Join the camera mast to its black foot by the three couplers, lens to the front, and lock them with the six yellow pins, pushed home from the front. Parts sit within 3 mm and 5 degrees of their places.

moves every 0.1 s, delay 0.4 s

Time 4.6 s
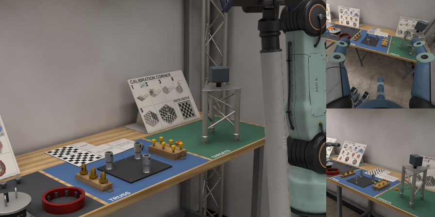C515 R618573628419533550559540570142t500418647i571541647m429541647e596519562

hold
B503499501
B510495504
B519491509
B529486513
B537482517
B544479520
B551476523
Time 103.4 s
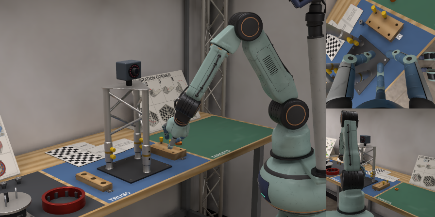C515 R506647682478577559567556451029t500478647i519511647m481511646e573530656

R498506545479526501500
R498506543480525499500
R498506540481523498500
R499504529486517497500
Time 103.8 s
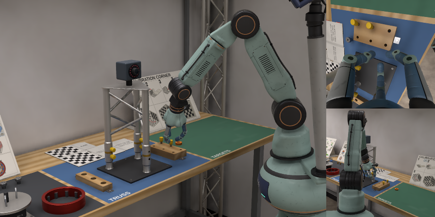C515 R506649702488593535538536415029t500478647i519511647m481511646e574529667

R499503518492511498500
R500502508497505499500
hold
R500500500500500500500
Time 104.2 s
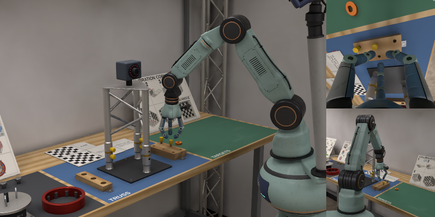C515 R506652720497600508503508400029t500478647i519511647m481511646e567535682

hold
hold
R501506500
R502512499
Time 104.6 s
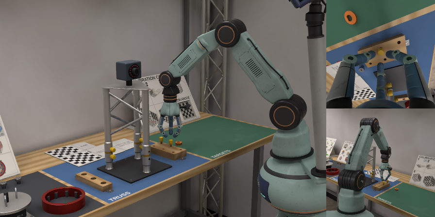C515 R506653725500600500493500400029t500478647i519511647m481511646e564539687

R501515499
R501514500t500505500i496497500m504498500
R501511500
R500508500t500505500i496497500
R500504500t500505500i495497500m504498500
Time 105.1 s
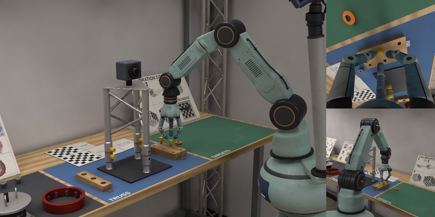C515 R506656725500600500493500400029t500478647i519511647m481511646e563539687

R500501500m504498500
Rt500506497i491495495m508495496
Rt500513493i483490489m517490490
R500499500t500514492i481489488m518490489
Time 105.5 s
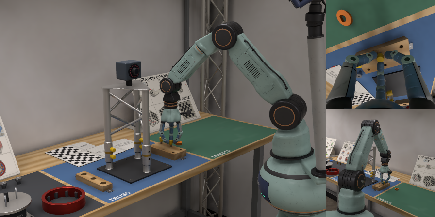C515 R506661725500600500493500400021t500482647i516509647m484509646e561541688

R500495500i483491490m517491490
R500489500t500515492i482490488m518490488
R500479500i481490488m519489488
R501471499501500500500
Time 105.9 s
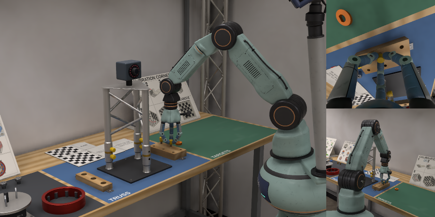C515 R506661725500600500493500400013t500486646i512507646m487507646e561541688

R502470493504500501500t500515492i480489487
R504475485507498502500
R507483475512496504500
R510490467517495505500i481489488
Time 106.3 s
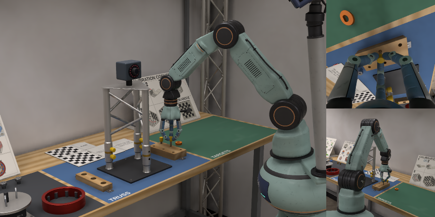C515 R506656725500600500493500400012t500487645i512506646m487507645e564539687

R511495460521495505500
R512498458523495505500
R512499457523494506500
R510499458523493506500
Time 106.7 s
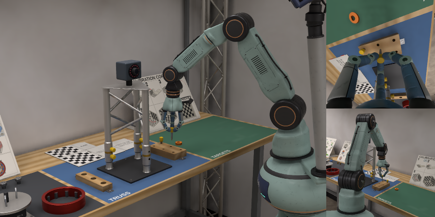C515 R508645719496599511496511401012t500487645i512506645m487507645e572531678

R508501460523492506500
R506504462522491506500
R504507464521489505500
R502508467521488505500
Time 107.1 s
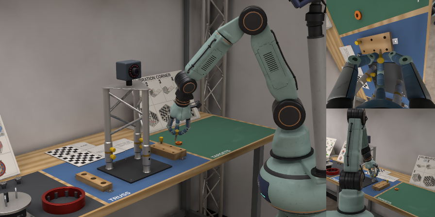C515 R513643702486590542502543410012t500487645i512506646m488507645e582525665

R501511469521487505500
R499514470521486505500
R498517472521485504500
R497518473521485504500
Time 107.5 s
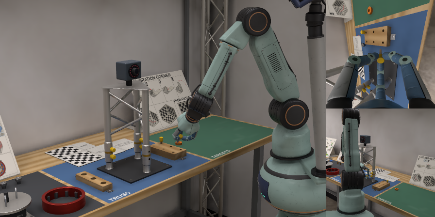C515 R516644687473572564508568427012t500487645i512506646m488507645e578527656

R496519475522485504500
R496519475523486504500
R496519476523487503500
R497518478521489503500
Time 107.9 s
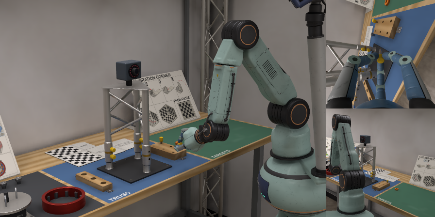C515 R515650672452544576515590458012t500487645i512506646m488507645e564538639

R498513484516492503500
R499508490510495502500
R499504496505498501500
hold
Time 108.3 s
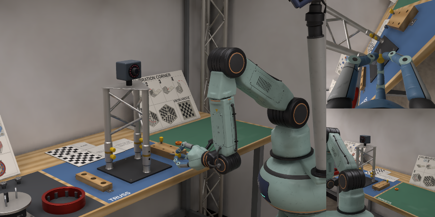C515 R513657661434515574516599494012t500487645i512506646m488507645e551561620

hold
hold
Ri481491488m518488488
hold
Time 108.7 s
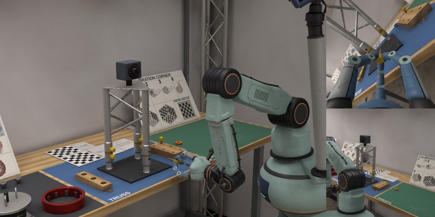C515 R512660656428500570512598512012t500487645i512506646m488507645e547574613

hold
R497500499
R492499497
R485499494500501500500
R479499492500502500500
